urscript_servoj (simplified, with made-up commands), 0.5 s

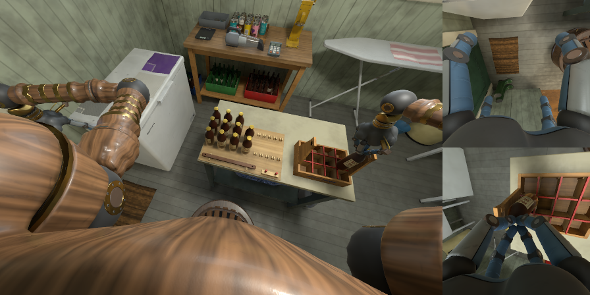R joints 77 96 -111 108 75 -84 -8, 541 -604 238, -12 -34 -93, 73 61 -31, 8, tips 0 -14 180, 12 0 180, 1 13 180, -13 5 178. L joints 19 69 84 97 -70 -98 13, 333 811 236, -1 0 -100, 61 -80 0, 195, tips 0 110 179, 110 0 179, 0 -110 179, -110 0 179. Torso joints 454. Base. Camera 99 13 879, 45 9 -89, 19 -98 0
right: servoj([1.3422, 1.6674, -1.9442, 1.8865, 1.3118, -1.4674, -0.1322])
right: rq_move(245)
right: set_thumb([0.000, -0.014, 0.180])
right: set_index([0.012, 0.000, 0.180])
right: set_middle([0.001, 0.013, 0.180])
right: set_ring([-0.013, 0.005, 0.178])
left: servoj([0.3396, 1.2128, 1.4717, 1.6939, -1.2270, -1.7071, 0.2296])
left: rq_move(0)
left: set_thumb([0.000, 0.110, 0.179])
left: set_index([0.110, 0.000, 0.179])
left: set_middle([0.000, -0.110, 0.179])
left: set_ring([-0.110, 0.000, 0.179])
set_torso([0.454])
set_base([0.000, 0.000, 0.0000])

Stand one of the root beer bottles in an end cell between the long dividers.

right: servoj([1.3498, 1.6646, -1.9606, 1.9295, 1.2372, -1.4510, -0.0755])
right: rq_move(186)
right: set_thumb([0.000, -0.037, 0.178])
right: set_index([0.036, 0.000, 0.179])
right: set_middle([0.000, 0.036, 0.179])
right: set_ring([-0.047, -0.004, 0.178])
set_base([0.000, 0.000, -0.0003])
